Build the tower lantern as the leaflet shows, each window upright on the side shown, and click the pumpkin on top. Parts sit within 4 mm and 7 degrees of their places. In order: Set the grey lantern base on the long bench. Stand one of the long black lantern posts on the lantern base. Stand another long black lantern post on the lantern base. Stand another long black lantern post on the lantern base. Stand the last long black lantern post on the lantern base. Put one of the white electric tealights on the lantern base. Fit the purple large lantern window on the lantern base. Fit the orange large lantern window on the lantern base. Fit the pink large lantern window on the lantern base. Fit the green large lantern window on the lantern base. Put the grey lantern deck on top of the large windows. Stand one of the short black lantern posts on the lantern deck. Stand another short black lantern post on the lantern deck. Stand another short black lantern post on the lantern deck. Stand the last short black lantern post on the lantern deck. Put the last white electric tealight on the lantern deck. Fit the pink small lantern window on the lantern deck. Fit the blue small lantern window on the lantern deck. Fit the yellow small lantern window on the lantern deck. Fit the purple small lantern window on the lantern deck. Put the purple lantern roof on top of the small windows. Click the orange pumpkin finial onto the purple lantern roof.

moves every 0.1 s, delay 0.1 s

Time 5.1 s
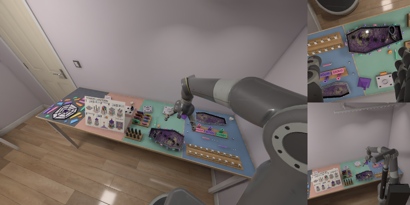C542 R543640360500600500416500555152t500408676i530590678m500590678r470590678e556536268 E533542

hold
B500500504
B499500513
B498500526
B497500539
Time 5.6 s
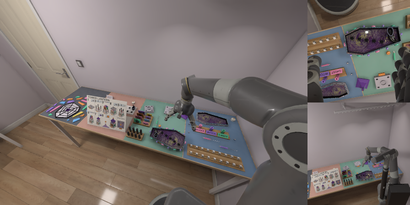C542 R543641360500600500416500555152t500408676i530590678m500590678r470590678e556536268 E533542

R498500500 B497500550
B496500559
R499500500 B496500566
B495500571
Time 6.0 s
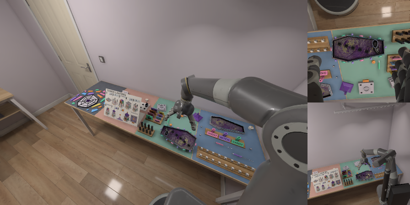C542 R543641360500600500416500555152t500408676i530590678m500590678r470590678e556536268 E533542

B495500574
B495500573
B495500571
B495500566
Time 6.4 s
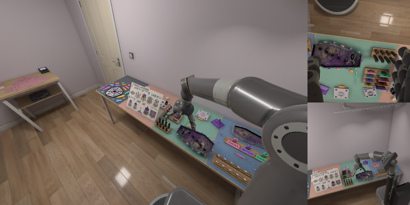C542 R543641360500600500416500555152t500408676i530590678m500590678r470590678e556536268 E533542

B496500560
B497500551
B497500540
B498500528
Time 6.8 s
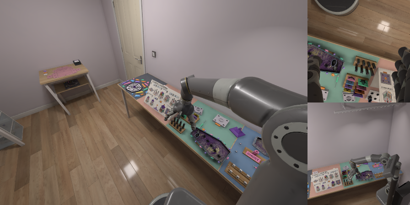C542 R543641360500600500416500555152t500408676i530590678m500590678r470590678e556536268 E533542

R501499499 B499500516
R502500500 B502500505
B511500499
B524500498
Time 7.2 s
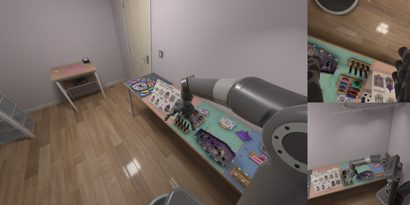C541 R543640360500600500416500555152t500408676i530590678m500590678r470590678e557536269 E533542

B537500499
R502501502 B547500499
B555500499
B560500499
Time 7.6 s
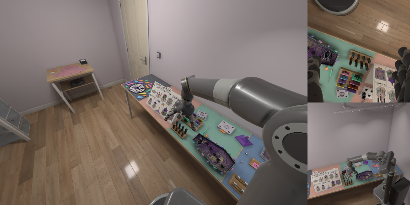C541 R543640360500600500416500555152t500408676i530590678m500590678r470590678e556536269 E533542

B561500499
B559500499
B554500500
B547500500
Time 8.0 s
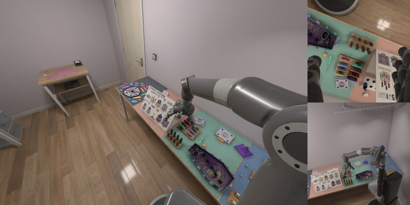C542 R543641360500600500416500555152t500408676i530590678m500590678r470590678e556536268 E533542

B537500500
B524500500
B510500500
B503500493
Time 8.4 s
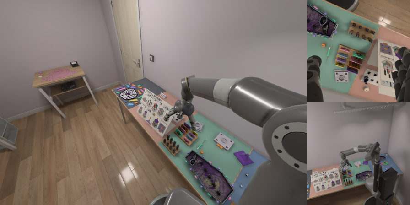C542 R543641360500600500416500555152t500408676i530590678m500590678r470590678e556536268 E533542

B502500479
R502500501 B505500462
B507499448
R502500500 B508499439
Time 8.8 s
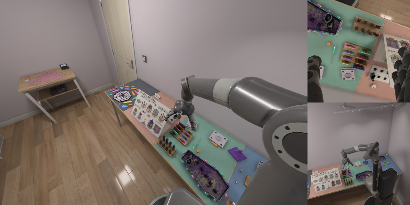C542 R543641360500600500416500555152t500408676i530590678m500590678r470590678e556536268 E533542

B508499437
B508499441
B507499449
B505499462
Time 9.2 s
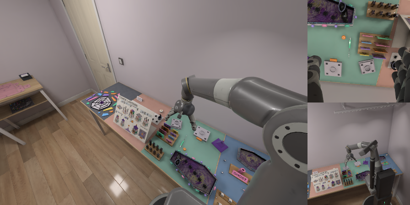C542 R543641360500600500416500555152t500408676i530590678m500590678r470590678e556536268 E533542

B503500479
hold
R498500500
hold
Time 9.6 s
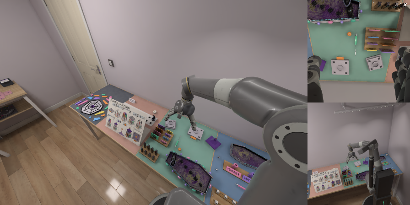C542 R543641360500600500416500555152t500408676i530590678m500590678r470590678e556536268 E533542

hold
hold
R508507504t500507500i500493500m500493500r500493500
R517516509t500512500i500488500m500488500r500488500
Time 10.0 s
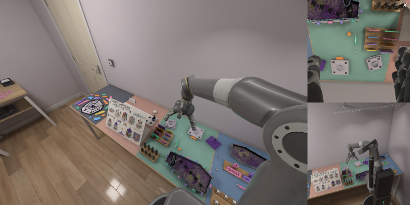C541 R545642361500600500416500555152t500409676i530589678m500589678r470589678e557536270 E533542

R529527515i500489500m500489500r500489500
R537534520t500509502i500497501m500497501r500497501
R541538522t500498499i500499499m500499499r500499499
R542539522501500501500t500500499i500499499m500499499r500499499
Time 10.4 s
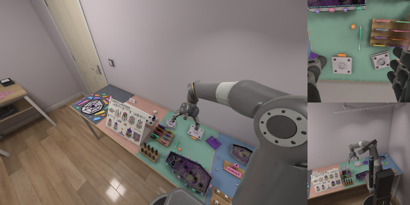C542 R559656369500600499416500555137t500420677i530580679m500580679r470580679e564542281 E533542

R543540522i500498499m500498499r500498499
R543540522t500512502i500495501m500495501r500495501
R542541522t500528503i500485502m500485502r500485502
R541541522t500500499i500501500m500501500r500501500
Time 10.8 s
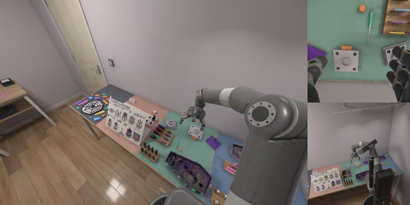C542 R578674378499600499416499555123t500427678i530573679m500573679r470573679e575554294 E533542

R540543522t500493498i500504499m500504499r500504499
R538544520
R532544517502499500500
R524541513
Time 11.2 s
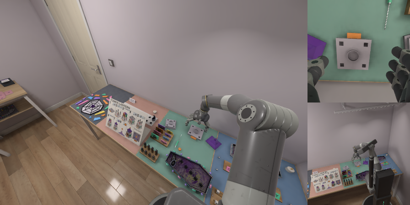C542 R594693387498600500416499554132t500421676i530577678m500577678r470577678e584570306 E533542

R515532507
R505522503
R500510501
hold
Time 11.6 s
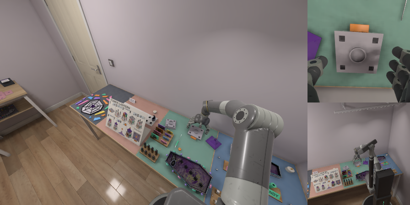C542 R598704389498600501416498554133t500421676i530577678m500577678r470577678e587577310 E533542

R500500500
hold
R500502500
R501511499
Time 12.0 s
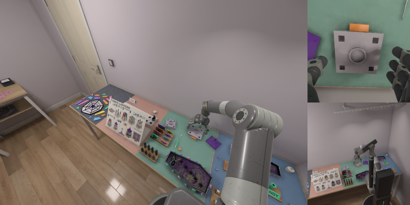C542 R598704390499600501416498554133t500421676i530577678m500577678r470577678e587577310 E533542

R502522499500501500500t500505500i500496500m500496500r500496500
R501526500t500506500i500495500m500495500r500495500
R500522501500500500500i500495500m500495500r500495500
R500512500i500495500m500495500r500495500
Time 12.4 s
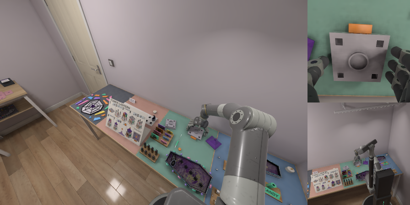C542 R599714389498600501416498555124t500426676i530573678m500573678r470573678e588583313 E533542

R501504500i500495500m500495500r500495500
R501501500t500501500i500495500m500495500r500495500
Rt500502500i500495500m500495500r500495500
R500501499t500503500i500499500m500499500r500499500
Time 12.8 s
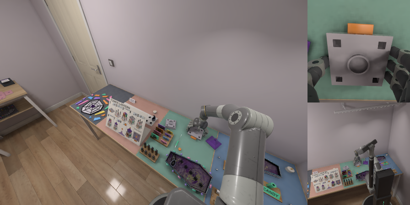C542 R599715390498600501416498555118t500427676i530568678m500568678r470568678e589584313 E533542

Rt500499500i500499500m500499500r500499500
Rt500510501i500494501m500494501r500494501
Rt500521501i500487501m500487501r500487501
Rt500529500i500483501m500483501r500483501
Rt500528501
Rt500529500i500482501m500482501r500482501
R500499500
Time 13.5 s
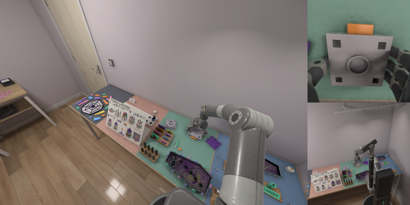C542 R599715389498600501416498555114t500430676i530567678m500567678r470567678e589584313 E533542

R501496500
R501492499
R500492500
R499494501
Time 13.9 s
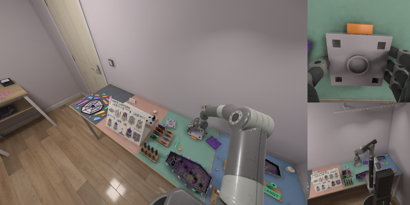C542 R599714389498600501416498555114t500429676i530566678m500566678r470566678e588582312 E533542

R499495501
hold
R500495499
R498489498500501500500
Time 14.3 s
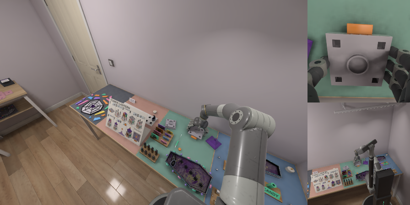C542 R599713389498600501416498555114t500429676i530566678m500566678r470566678e588582312 E533542

R495483496500503500500
R487482489500507500500
R479488483500510500500
R479500483500510500500
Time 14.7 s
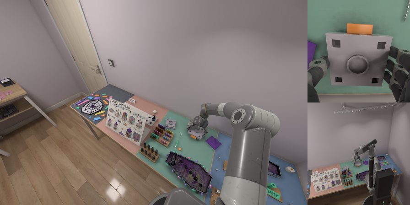C542 R595708386499600501421498561114t500429676i530566678m500566678r470566678e585574309 E533542

R483511486499509500500
R491515492499505500500
R497513497
R500510499
